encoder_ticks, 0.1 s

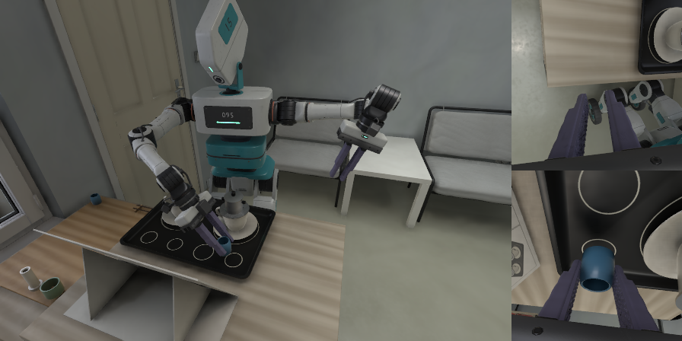R joints 86 8 -90 56 -71 57 -37, 600 95 843, 10 58 -81, -98 19 1, 41. L joints 121 77 -98 86 -64 108 17, 401 427 1004, 0 -34 -94, 0 -94 34, 24. Torso joints 263. Base. Camera 1139 301 1438, -85 -16 -50, -17 98 -3
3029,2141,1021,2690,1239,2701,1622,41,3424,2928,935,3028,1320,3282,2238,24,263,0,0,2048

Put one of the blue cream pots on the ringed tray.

3013,2092,1015,2639,1228,2683,1614,31,3424,2928,934,3028,1320,3281,2238,24,263,0,0,2048
